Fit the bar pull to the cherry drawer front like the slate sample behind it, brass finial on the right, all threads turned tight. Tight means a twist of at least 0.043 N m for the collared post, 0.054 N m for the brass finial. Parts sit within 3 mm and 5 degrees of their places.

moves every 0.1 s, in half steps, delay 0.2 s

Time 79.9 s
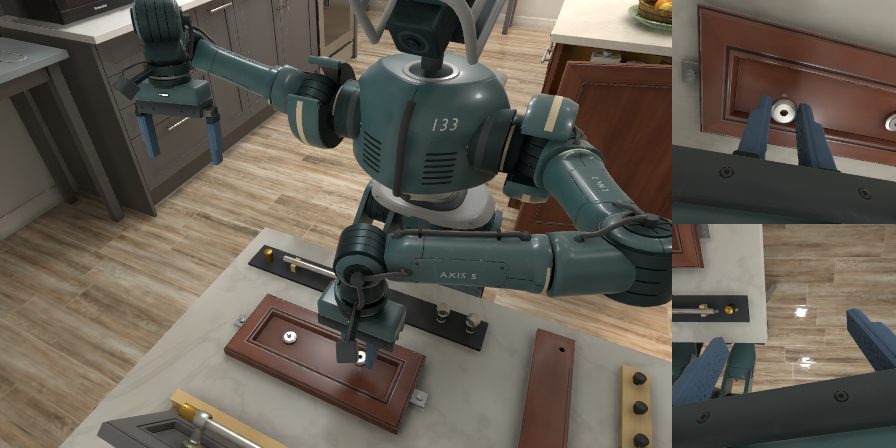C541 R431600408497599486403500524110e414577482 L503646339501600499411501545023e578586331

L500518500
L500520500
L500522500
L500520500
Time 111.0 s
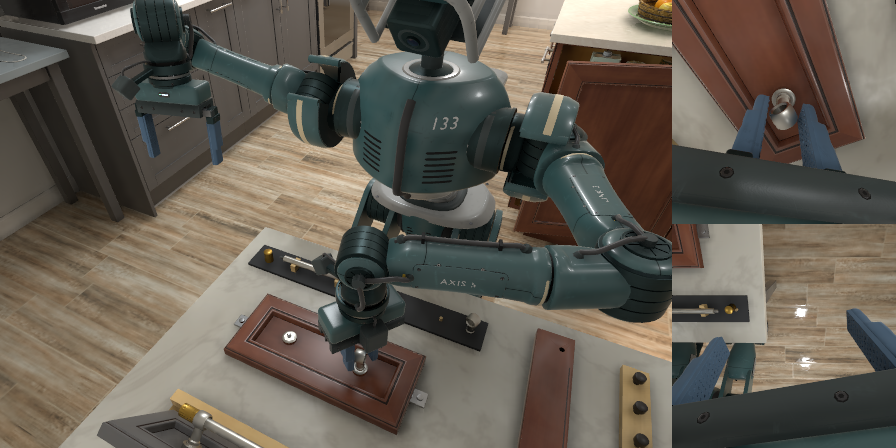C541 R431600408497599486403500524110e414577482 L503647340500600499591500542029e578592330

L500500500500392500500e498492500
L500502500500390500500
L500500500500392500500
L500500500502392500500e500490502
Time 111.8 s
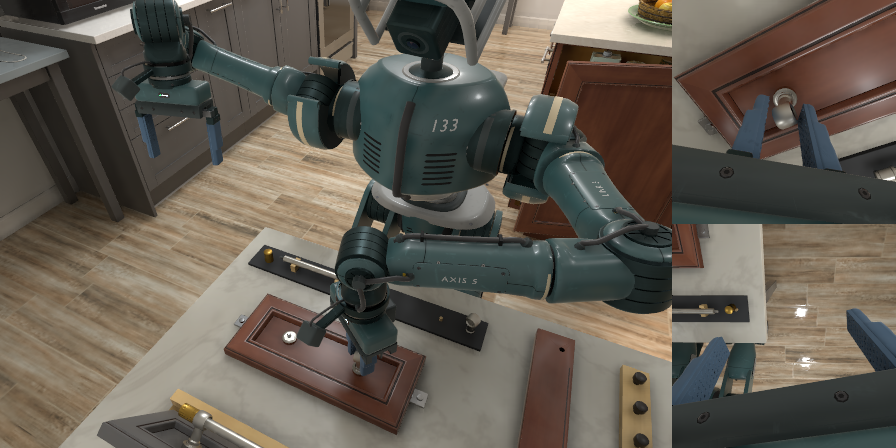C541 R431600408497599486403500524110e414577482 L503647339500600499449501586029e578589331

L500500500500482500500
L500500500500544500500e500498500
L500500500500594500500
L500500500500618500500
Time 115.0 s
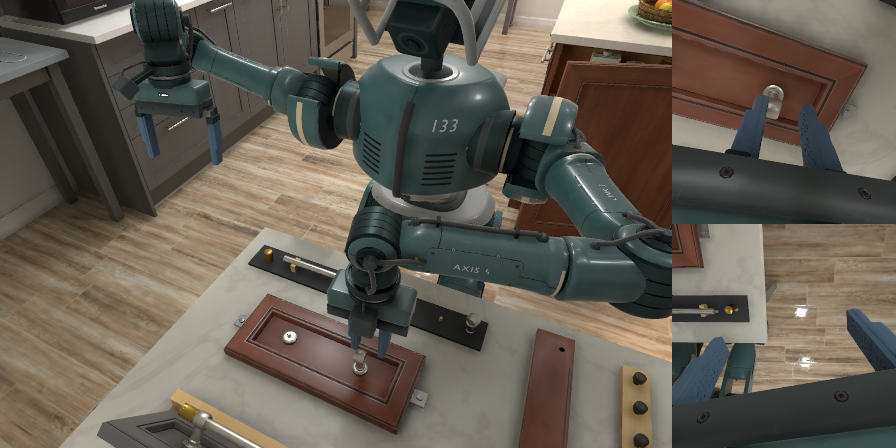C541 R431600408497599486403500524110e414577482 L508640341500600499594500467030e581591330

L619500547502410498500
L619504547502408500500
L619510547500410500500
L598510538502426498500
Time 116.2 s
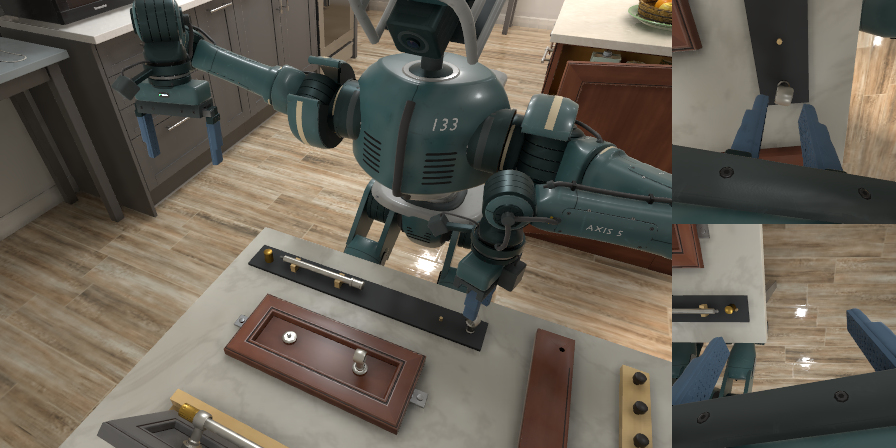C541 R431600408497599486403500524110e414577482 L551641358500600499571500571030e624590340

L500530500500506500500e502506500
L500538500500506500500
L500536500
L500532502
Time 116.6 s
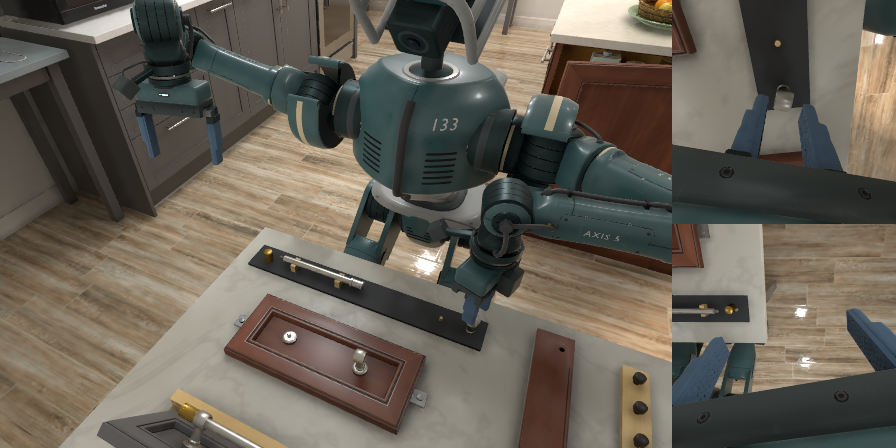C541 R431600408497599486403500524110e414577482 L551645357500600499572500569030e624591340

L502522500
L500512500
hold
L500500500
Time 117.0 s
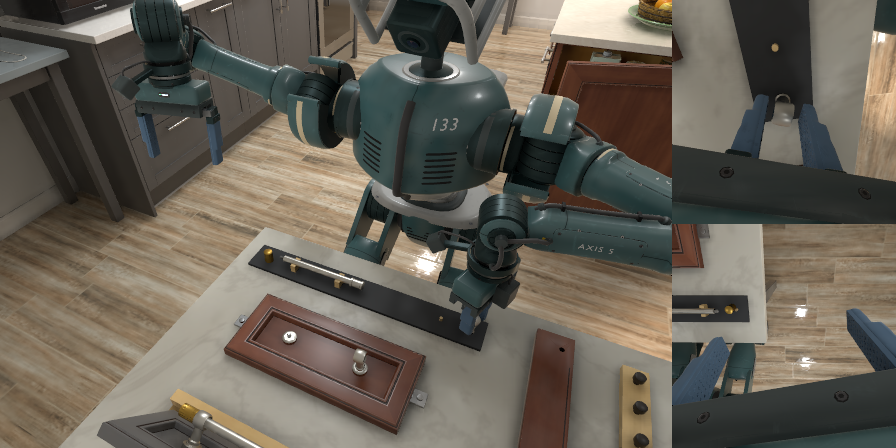C541 R431600408497599486403500524110e414577482 L551650358500600499573500568030e624594339

L500500500500500500479
hold
L500500500
hold
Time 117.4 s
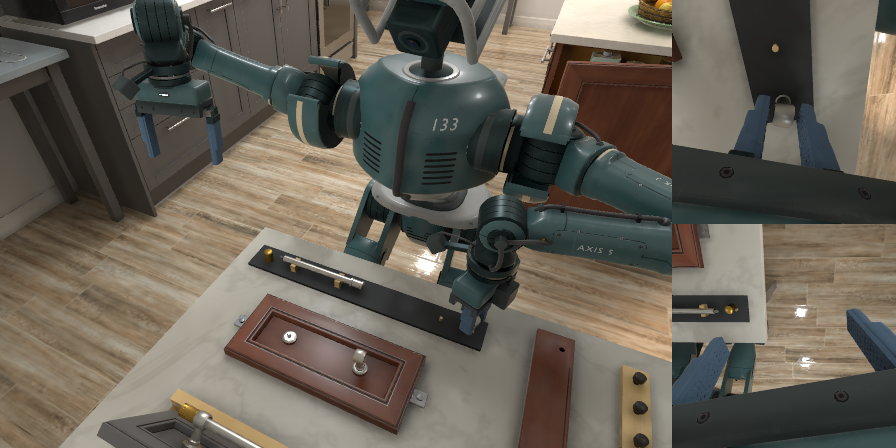C541 R431600408497599486403500524110e414577482 L551651358500600499573500568022e624594339

hold
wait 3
L500488500
L496478501500494500500
L478472500500470500500
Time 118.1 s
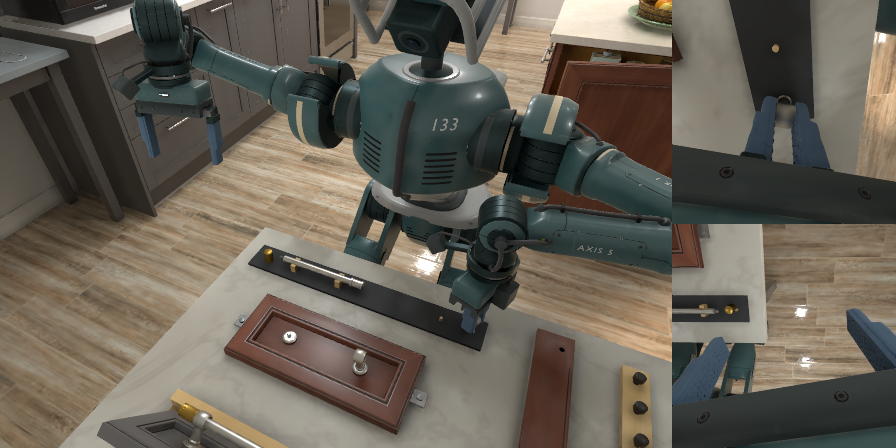C541 R431600408497599486403500524110e414577482 L551651358500600499573500568016e624594339

L455472497500442500500
L432476495500416500500e426472472
L418480495500396500500e410468472
L412484496500386500500
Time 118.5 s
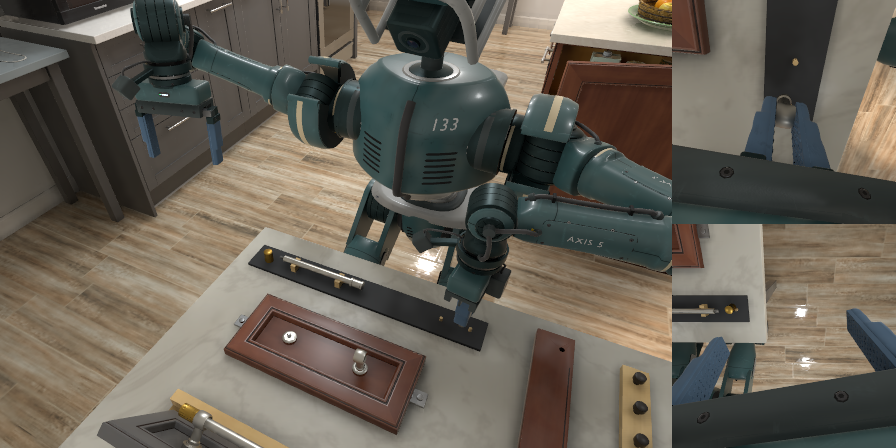C541 R431600408497599486403500524110e414577482 L544645357500600499550501586016e619591337

L410486497500382500500
L410486497500384502500
L410486497498384502500e414474496
L410490495498384500500e413472502
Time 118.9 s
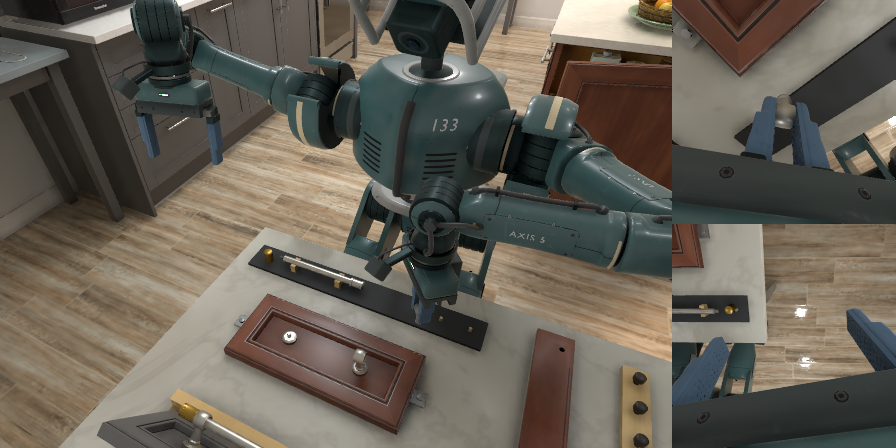C541 R431600408497599486403500524110e414577482 L526642357501600499471501596016e599585332

L412496494500384500500e416478508
L412502496500386502500e421486511
L410504495498384502500e419488515
L412506494500384502500e420490519
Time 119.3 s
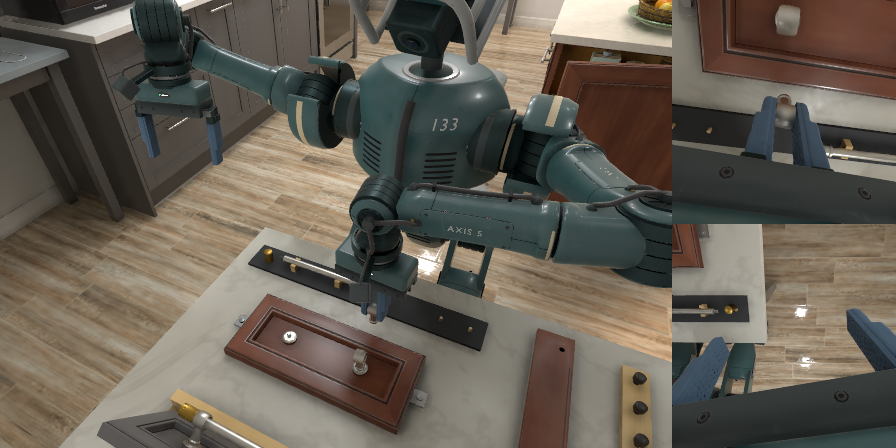C541 R431600408497599486403500524110e414577482 L507640356501600499409501542016e581580332

L412508494500384502500
L412508494500384500500
L414508496500388500500
L431506497498410500500e438496531
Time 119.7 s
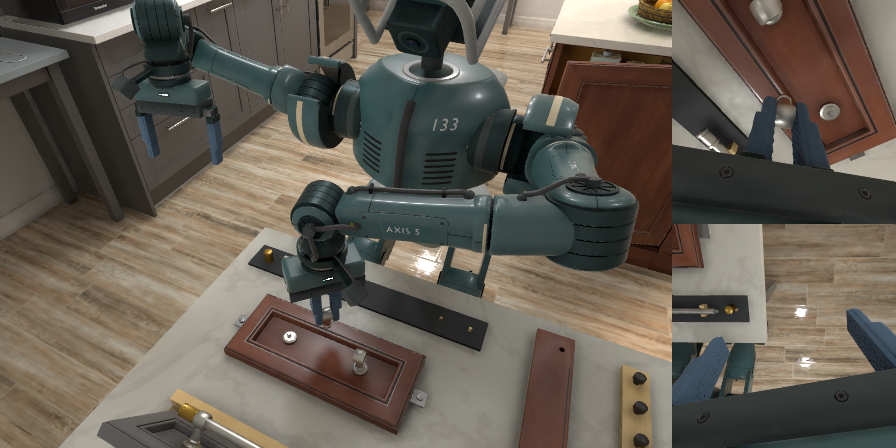C541 R431600408497599486403500524110e414577482 L488641355501600499408500461016e563578336

L451504498498434502500
L473500498500464502500
hold
L500500498500498500500
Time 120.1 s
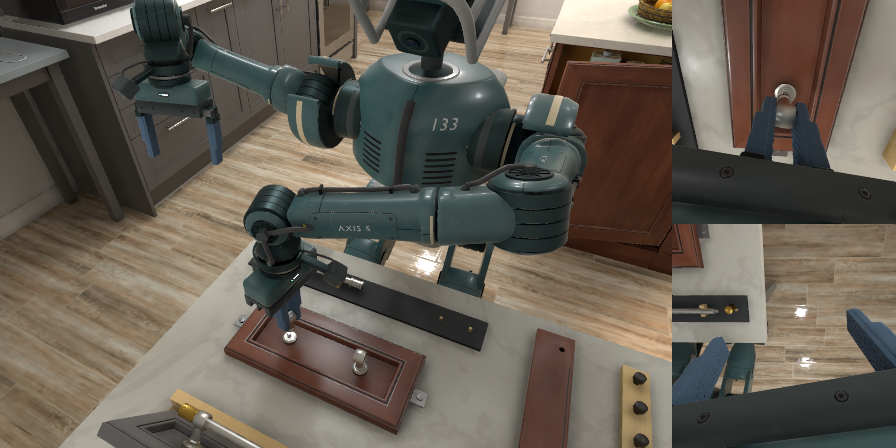C541 R431600408497599486403500524110e414577482 L475642354500600499446499416016e550578342

hold
hold
L500506500
L500510500
L500514500
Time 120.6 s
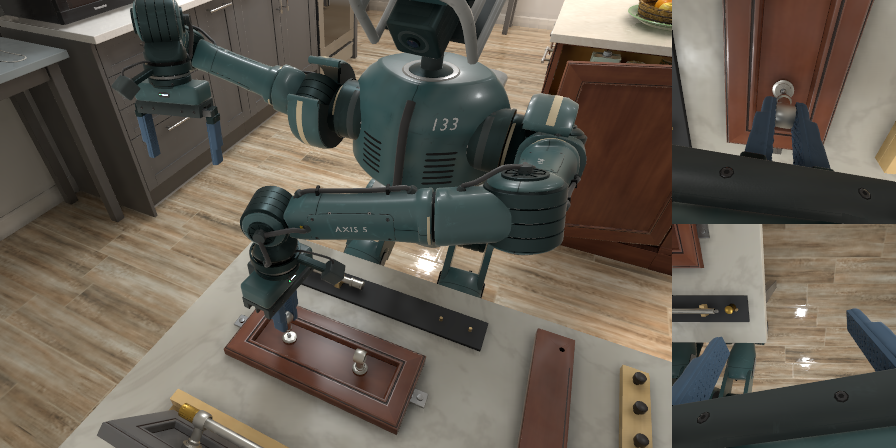C541 R431600408497599486403500524110e414577482 L475642354500600499448500415016e549579343

L500516500
L500516500
L500512500
hold
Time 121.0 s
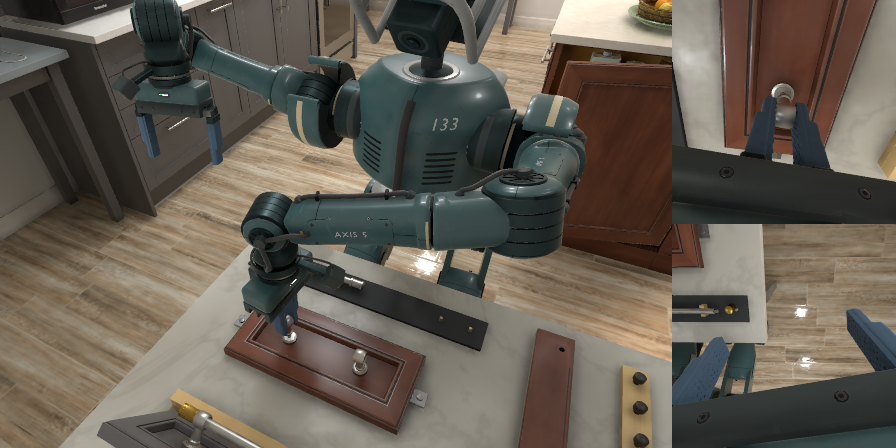C541 R431600408497599486403500524110e414577482 L475645354500600499448500415016e548580342

hold
hold
hold
L500500500500548500500
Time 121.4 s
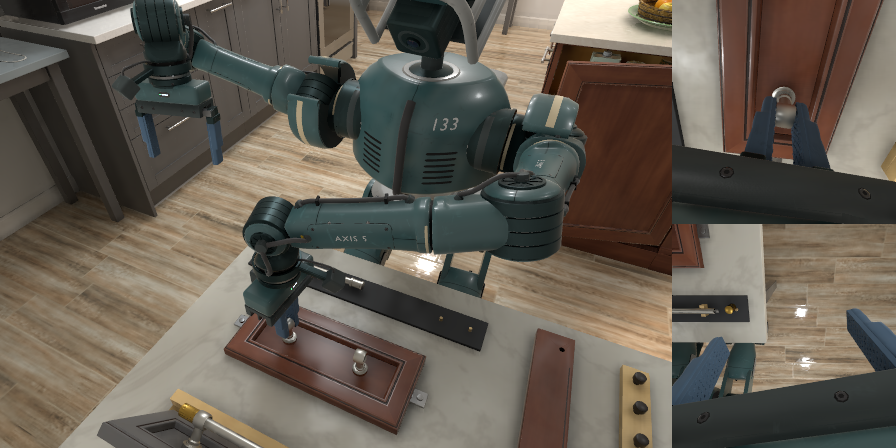C541 R431600408497599486403500524110e414577482 L475646354501600499448500415016e548581342

L500500500500596500500e498508498
L500500500500616500500
L500500500500618500500
L500500500500620500500
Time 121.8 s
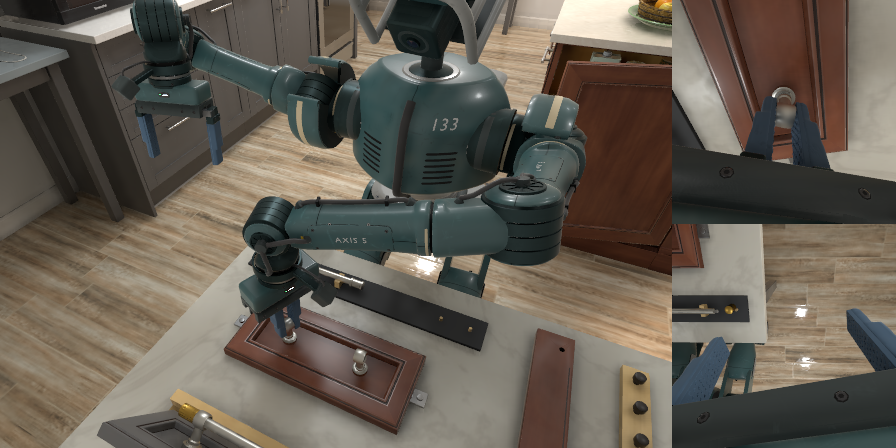C541 R431600408497599486403500524110e414577482 L475646354501600499417500445016e548582342

L500500500500620500500e500510498
L500500500500616500500
L500500500500618500500
L500500500500618500500e500508498
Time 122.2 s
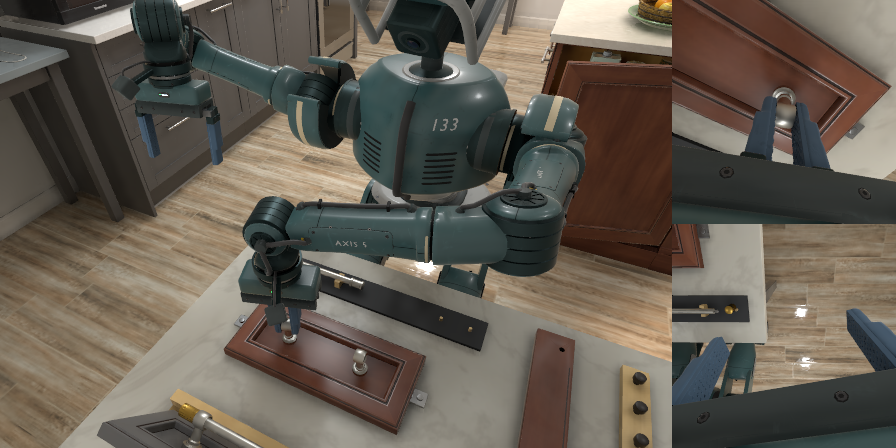C541 R431600408497599486403500524110e414577482 L475646354501600499404501527016e549585341

L500500500500618500500
L500500500500618500500
L500500500500618500500e502510498
L500500500500620500500
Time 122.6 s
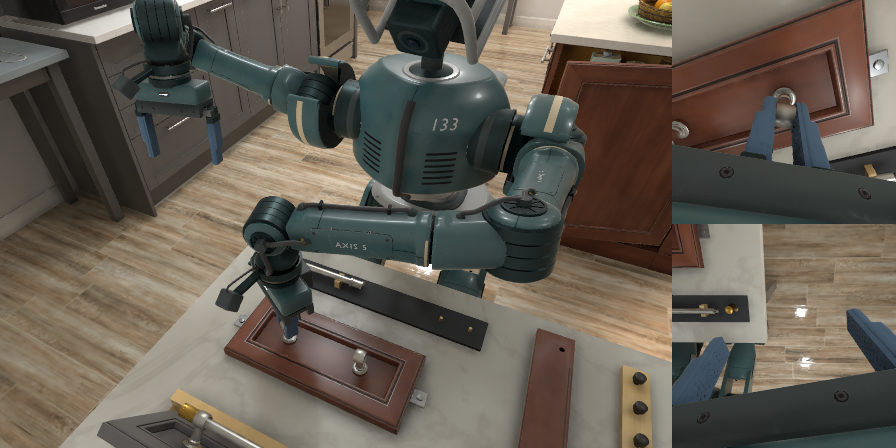C541 R431600408497599486403500524110e414577482 L475646354501600499457501590016e549587340

L500500500500620500500
L502500500500618500500e502506498
L502500500500618500500
L502500500500620500500
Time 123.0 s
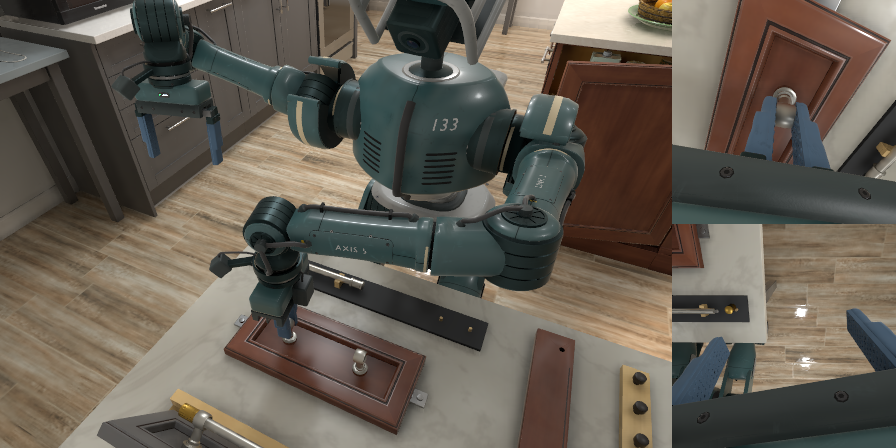C541 R431600408497599486403500524110e414577482 L475646354500600499530501595016e549590340

L502500500500618500500e498504500
L502500500500620500500
L500500500500618500500
L502500500500618500500e500506498
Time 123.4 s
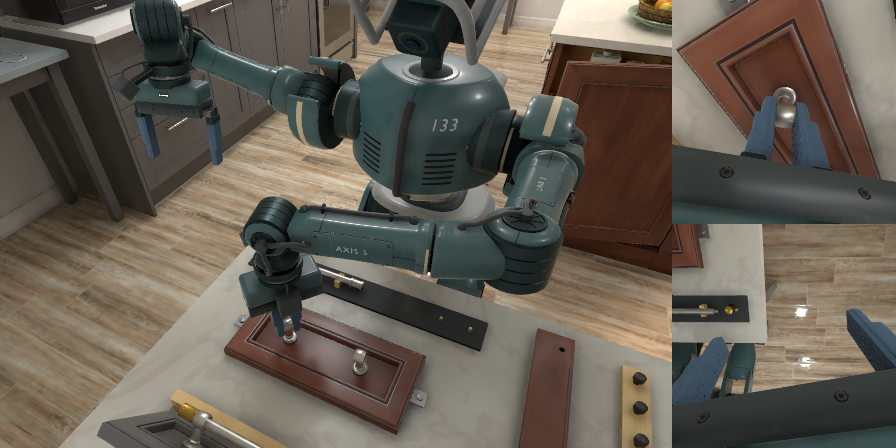C541 R431600408497599486403500524110e414577482 L475646354500600499596500529016e549591340

L502500500500612500513
L502500500500572500500
L502500500500522500500
L500500500500458500500
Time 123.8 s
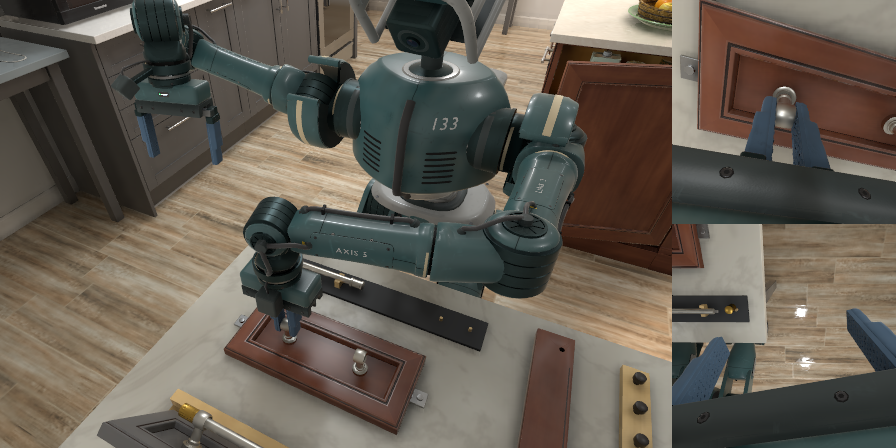C541 R431600408497599486403500524110e414576482 L475647354500600499588500452020e549592339

L498500500500408500500e498490502
L498500500500384500500
L500498500500380500500
L502500502500382500500e500494500
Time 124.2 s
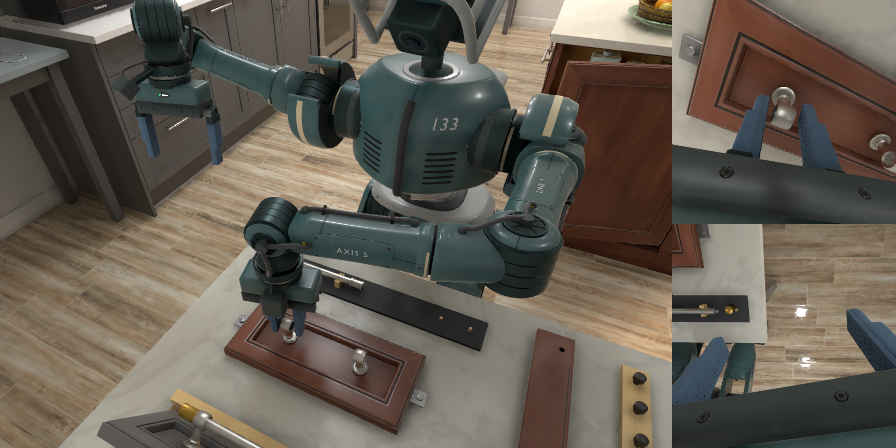C541 R431600408497599486403500524110e414577482 L475646354500600499599500488029e549592339

L500500500500382500500
L500500500500380500500e498488502
L500500500500380500500
L500500500500380500500
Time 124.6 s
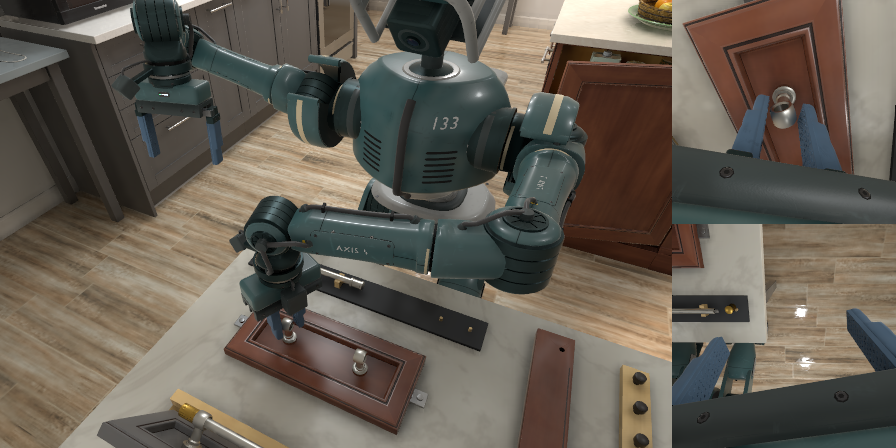C541 R431600408497599486403500524110e414576482 L475646354500600499581501558029e549591339

L500500502500382500500e498492502
L498500502500382500500
L498500500500382500500e499484504
L500500500500380500500
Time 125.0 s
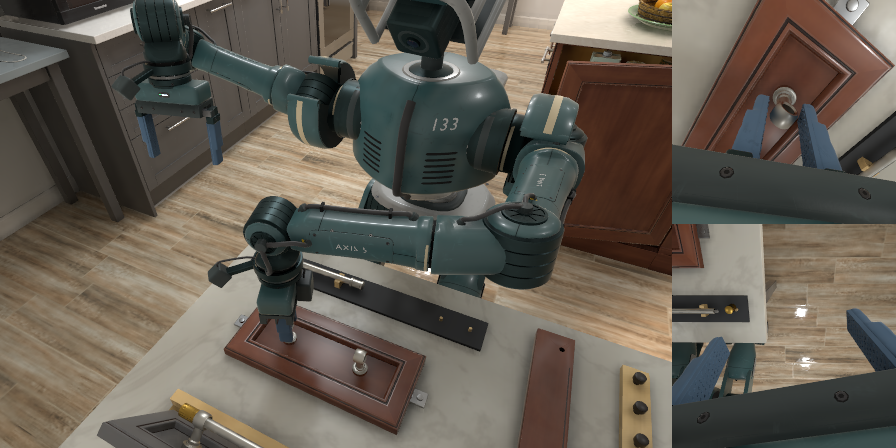C541 R431600408497599486403500524110e414577482 L475646354500600498498502600029e549589340

L500498500500382502500
L500500500500382502500
L500500498500382500500e502488502
L500500500500380500500
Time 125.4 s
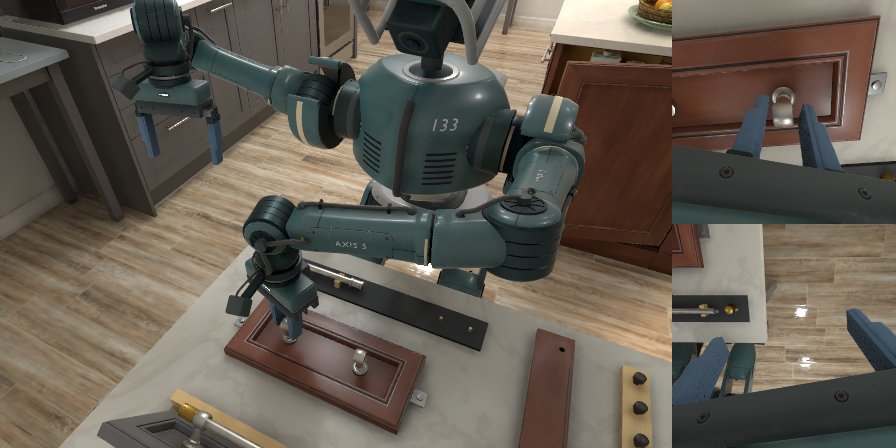C541 R431600408497599486403500524110e414577482 L475646354500600499423501564029e549587340

L498500500500384500500e499486504
L500502500500382500500
L500500498500382500500e501484504
L500498500500380502500
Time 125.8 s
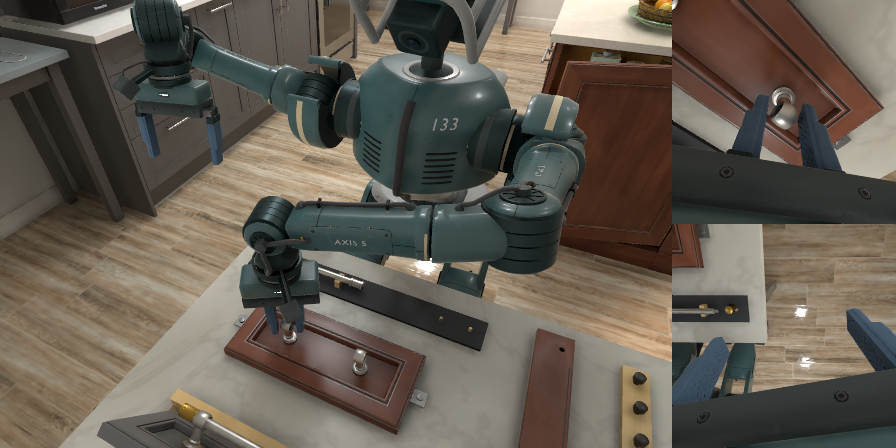C541 R431600408497599486403500524110e414577482 L475647354501600499401501484029e548584341

L500498500500388500480
L500500500500428500500
L500500500500478500500e500494502
L500500500500544500500
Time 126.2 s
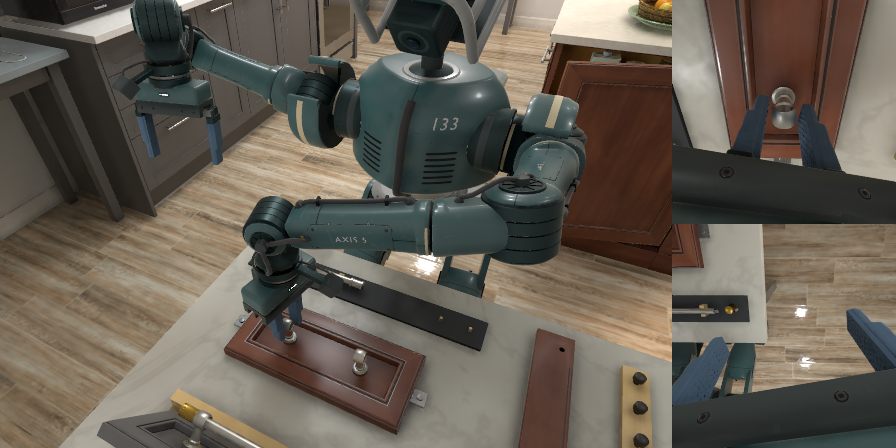C541 R431600408497599486403500524110e414577482 L475646354501600499444500417024e548582342

L500500500500592500500e502508498
L500500500500614500500
L500500500500618500500
L500500500500620500500e501514496
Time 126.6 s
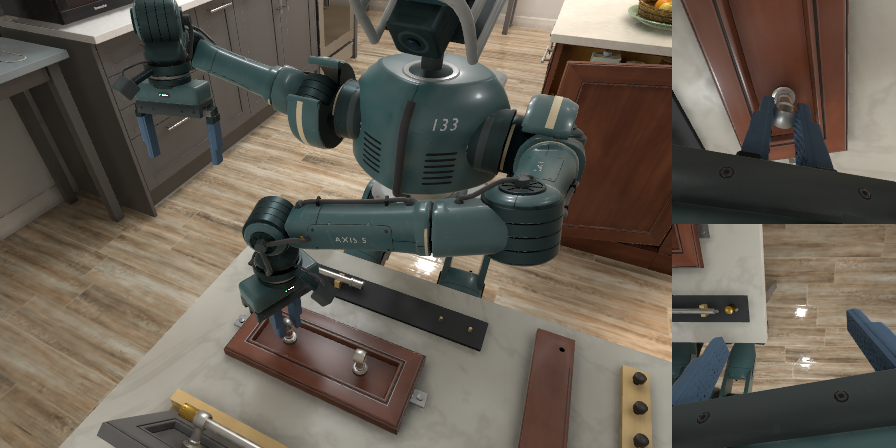C541 R431600408497599486403500524110e414577482 L475646354501600499417500444019e548582342

L500500500500620500500
L500500500500620500500e498508498
L500500500500618500500
L500500500500616500500
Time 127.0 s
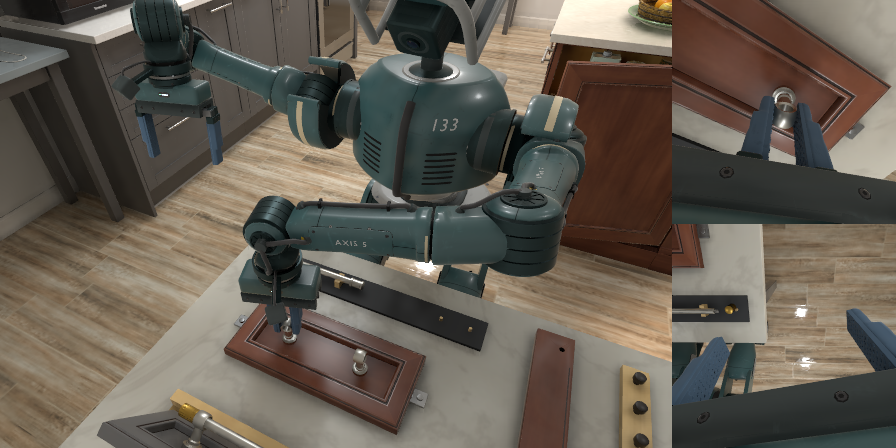C541 R431600408497599486403500524110e414577482 L475646354500600499404501527019e549585341

L500502500500620500500e500510498
L500502500500620500500
L500500500500618500500
L500500500500616500500e500508498
